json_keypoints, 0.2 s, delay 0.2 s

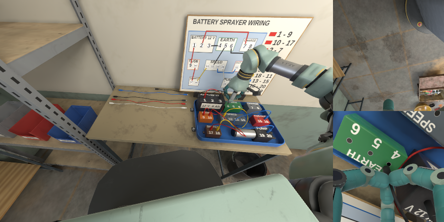R 485 -444 85, 0 0 -100, 18 98 0, 2, tips 0 -8 131, 8 4 132, -9 4 132. L 221 382 326, 0 0 -100, 0 -100 0, 142, tips 0 82 147, 71 -41 147, -71 -41 147. Base. Head -10 50. Camera 100 -14 530, 63 -11 -77, -17 -99 0
{"right": {"points": [484.6, -444.5, 204.6, 482.7, -454.9, 84.5, 486.5, -433.5, 84.6], "thumb": [0.0, -7.5, 130.7], "index": [8.5, 3.8, 132.4], "middle": [-9.2, 3.7, 132.4]}, "left": {"points": [220.9, 382.2, 445.9, 220.6, 301.2, 325.9, 220.5, 463.3, 326.0], "thumb": [0.0, 82.0, 146.6], "index": [71.1, -41.0, 146.5], "middle": [-71.1, -41.0, 146.5]}, "base": [0.0, 0.0, 0.000], "head": [-0.173, 0.874]}

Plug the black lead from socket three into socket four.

{"right": {"points": [483.7, -444.1, 212.1, 482.1, -453.8, 92.1, 485.6, -434.2, 92.1], "thumb": [0.0, -5.2, 129.1], "index": [1.3, 0.3, 126.9], "middle": [-0.9, 0.5, 126.9]}, "left": {"points": [220.2, 382.5, 445.9, 219.9, 301.5, 325.9, 219.9, 463.6, 325.9]}, "base": [0.1, -0.1, 0.000]}
